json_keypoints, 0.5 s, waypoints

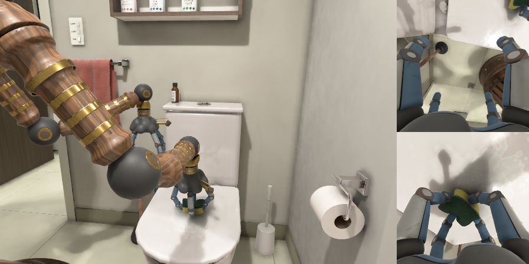R 673 -236 25, 19 9 -98, -60 80 -4, 62, tips 0 -40 178, 30 0 176, 2 41 178, -37 0 178. L 672 65 186, 0 0 -100, 0 -100 0, 195, tips 0 110 179, 110 0 179, 0 -110 179, -110 0 179. Camera -31 -866 592, 73 63 -25, 65 -76 1
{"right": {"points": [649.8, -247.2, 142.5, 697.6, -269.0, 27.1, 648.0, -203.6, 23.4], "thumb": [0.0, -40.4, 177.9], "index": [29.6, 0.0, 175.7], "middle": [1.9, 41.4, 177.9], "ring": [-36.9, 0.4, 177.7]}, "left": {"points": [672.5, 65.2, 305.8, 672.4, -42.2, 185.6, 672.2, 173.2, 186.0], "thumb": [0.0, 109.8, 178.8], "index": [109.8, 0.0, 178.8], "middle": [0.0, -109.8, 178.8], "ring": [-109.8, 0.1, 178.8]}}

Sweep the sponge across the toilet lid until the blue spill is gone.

{"right": {"points": [649.7, -247.9, 141.7, 693.4, -263.8, 26.1, 652.8, -210.3, 23.0], "thumb": [0.0, -33.1, 175.3], "index": [26.1, -0.1, 174.1], "middle": [-0.2, 30.5, 174.3], "ring": [-28.4, 0.2, 174.4]}, "left": {"points": [672.5, 65.3, 305.8, 672.4, -42.3, 185.8, 672.2, 173.1, 185.9]}}
